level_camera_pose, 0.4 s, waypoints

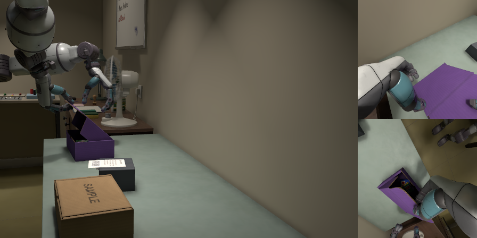R -442 201 1351, 56 39 73, -39 90 -18, 0, tips 21 47 152, 29 67 155, 6 66 153. L -373 218 1494, -29 89 -36, -91 -37 -18, 70, tips 21 -13 153, 30 -103 154, 6 -103 154. Base. Camera 416, 1 18 98, 100 -4 0
R389550588556539573461590482000t500500500i500500500m500500500 L407554624471589464409463482070t500500500i500500500m500500500 B500500500

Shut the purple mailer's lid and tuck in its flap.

R390550588556538574461590482000t502514496i500490496m500498499 L417558619468576443419447475070
